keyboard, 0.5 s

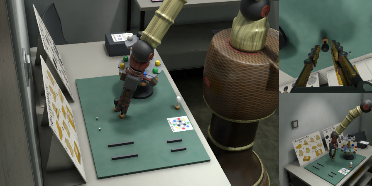R -21 1067 1351, -24 97 6, -21 1 -98, 34. Base. Camera 1146, 3 60 80, 100 -4 0

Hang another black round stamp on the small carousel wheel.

> f1 x16
